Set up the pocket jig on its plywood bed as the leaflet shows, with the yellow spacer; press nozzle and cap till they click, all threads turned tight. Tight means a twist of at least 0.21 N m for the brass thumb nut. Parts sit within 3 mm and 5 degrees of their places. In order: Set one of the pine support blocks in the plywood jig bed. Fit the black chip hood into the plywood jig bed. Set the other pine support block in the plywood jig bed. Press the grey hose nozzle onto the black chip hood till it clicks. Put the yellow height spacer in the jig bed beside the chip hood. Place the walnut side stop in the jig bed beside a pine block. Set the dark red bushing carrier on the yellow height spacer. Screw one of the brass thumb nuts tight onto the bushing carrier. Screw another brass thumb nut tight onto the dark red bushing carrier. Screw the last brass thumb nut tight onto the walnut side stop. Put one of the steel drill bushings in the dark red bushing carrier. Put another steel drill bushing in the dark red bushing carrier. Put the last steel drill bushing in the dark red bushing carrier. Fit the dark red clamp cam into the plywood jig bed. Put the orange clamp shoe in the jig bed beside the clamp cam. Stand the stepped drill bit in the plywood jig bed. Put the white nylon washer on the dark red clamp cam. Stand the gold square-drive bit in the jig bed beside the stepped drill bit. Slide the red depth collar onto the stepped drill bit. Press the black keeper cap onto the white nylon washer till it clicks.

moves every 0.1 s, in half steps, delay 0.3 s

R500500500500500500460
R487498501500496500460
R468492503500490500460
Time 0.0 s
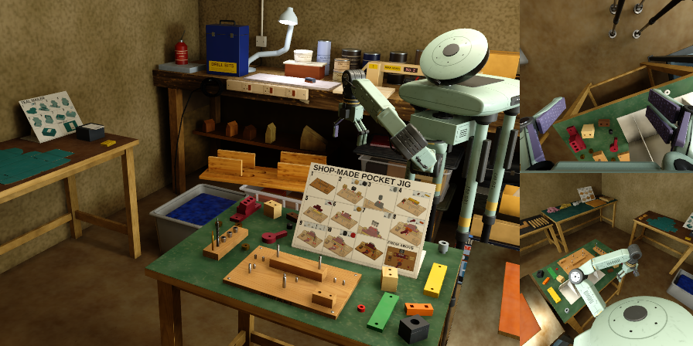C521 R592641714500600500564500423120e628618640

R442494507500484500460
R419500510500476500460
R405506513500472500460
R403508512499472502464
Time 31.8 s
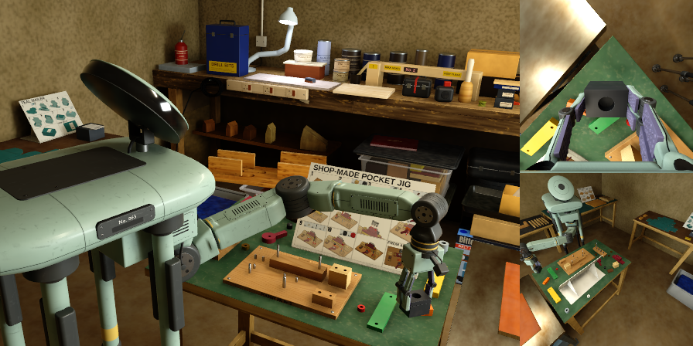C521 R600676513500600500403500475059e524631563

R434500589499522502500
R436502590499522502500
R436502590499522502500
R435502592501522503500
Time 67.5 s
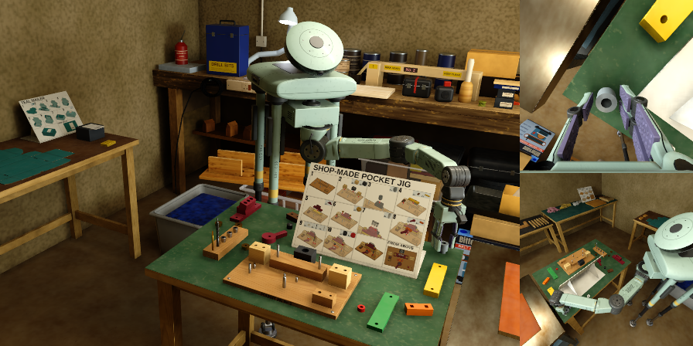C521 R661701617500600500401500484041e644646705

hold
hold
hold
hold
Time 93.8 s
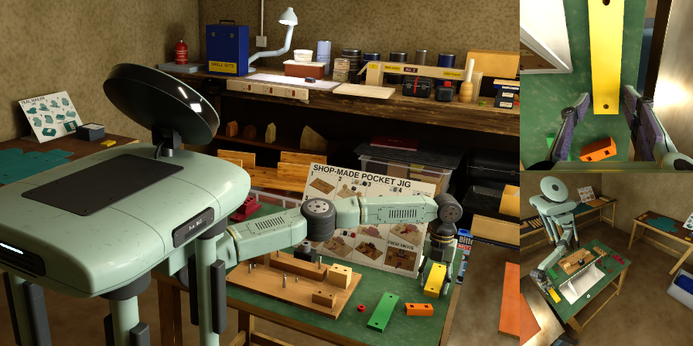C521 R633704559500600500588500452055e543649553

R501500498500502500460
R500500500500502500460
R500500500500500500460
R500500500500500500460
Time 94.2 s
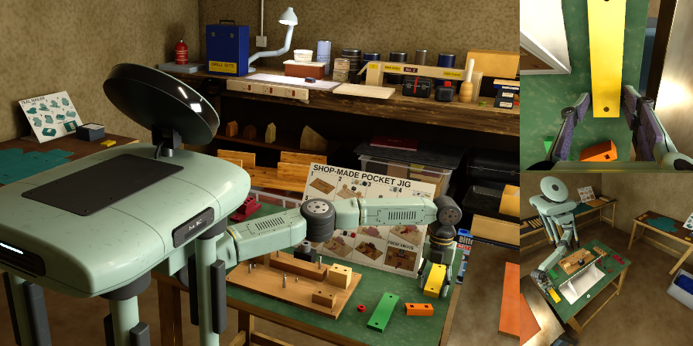C521 R633704559500600500588500452054e543649553

R500500500500500500460
R500500500500500500490
R500500500500500500490
R500500500500500500490
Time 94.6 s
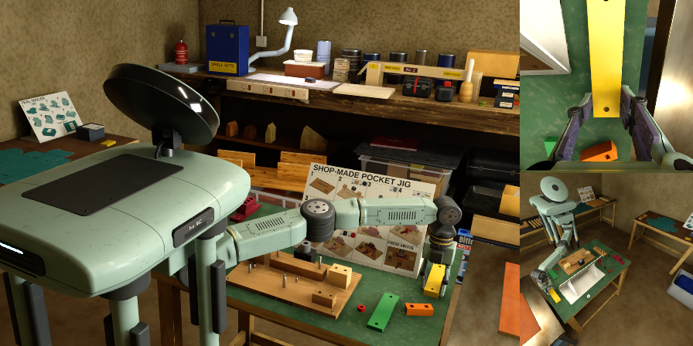C521 R633704559500600500588500452042e543649553

R500496500
R500474500500506500500
R496446498500514500500
R483422495502524501500
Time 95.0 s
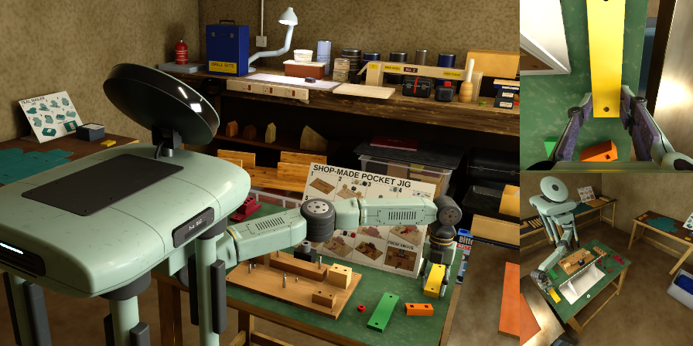C521 R633703559500600500587500451041e543649553

R465412489502530501500
R445428482500534500500
R427450477498534499500
R410470476497534501500
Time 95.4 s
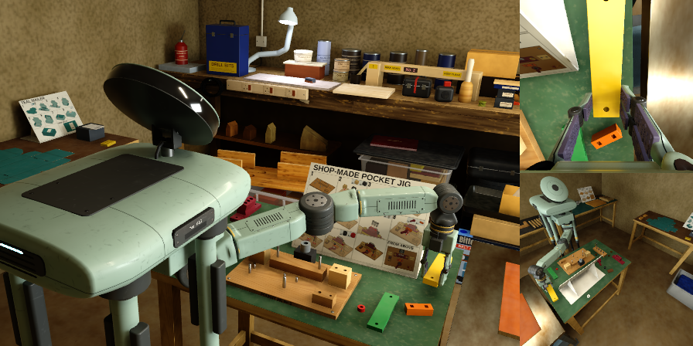C521 R628687557500600501577500436041e540640556

R399484477498534504500e423468580
R390492486499536502500
R392492498499536502500
R393492514498536504500
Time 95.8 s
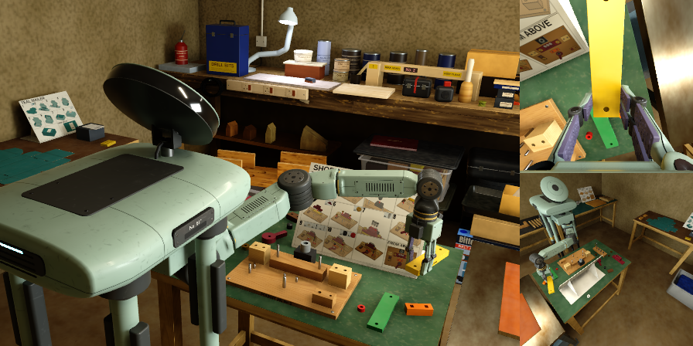C521 R608681552501600501557500418041e524632576

R396494528498538504500
R398494538497538503500
R400492543497538501500
R403492547499536502500
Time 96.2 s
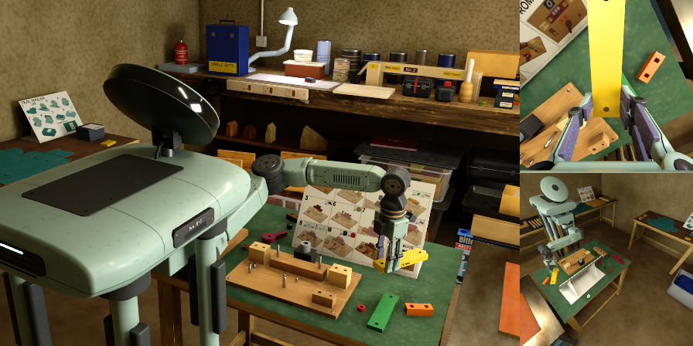C521 R585679556501600501532500405041e505628590

R403492547499536502500
R400492548499538502500
R403492547499536502500e404526530
R400492548499538502500e400528524
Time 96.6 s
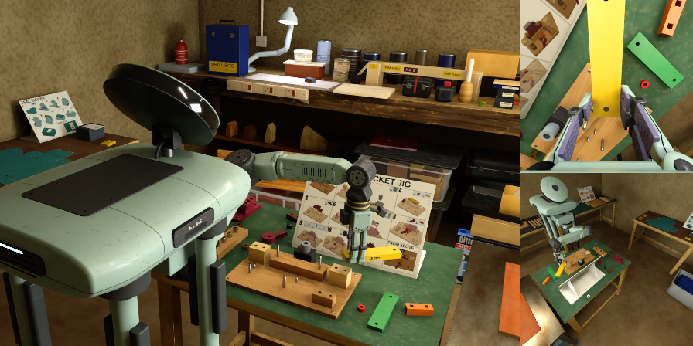C521 R567678564501600500508500400041e484629600

R400494548499538502500
R400492548499536502500e389504503
R402492549500536500500e387500494
R408496545500536500500e391494485
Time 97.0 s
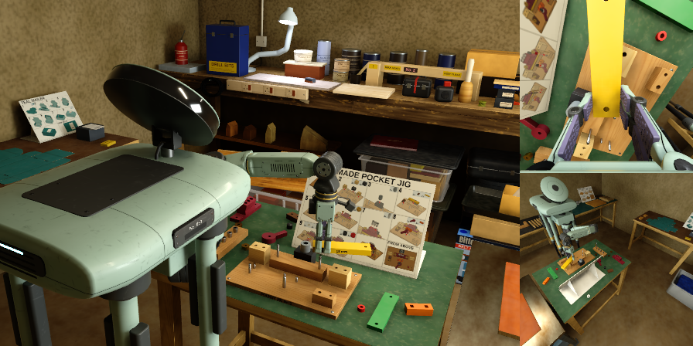C521 R543676575500600500477500403041e462635605

R419504539499532502500e403498481
R445512526499520502500e438504486
R472524514500510500500
R491522505
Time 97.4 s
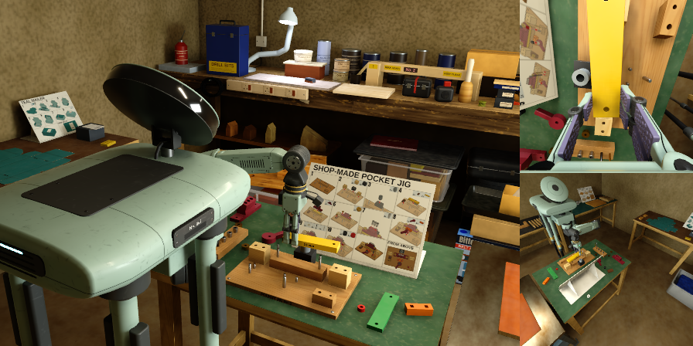C521 R526676583500600500456500410041e439634602

hold
hold
R500504500
R500508500
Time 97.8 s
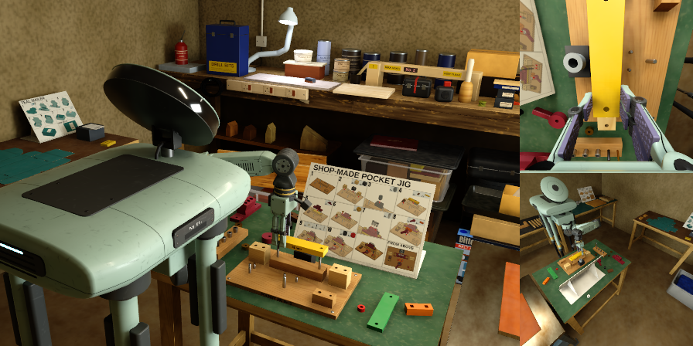C521 R522679585500600500452500412041e435636601

R500508500
R501504498
R501502498
R500502500
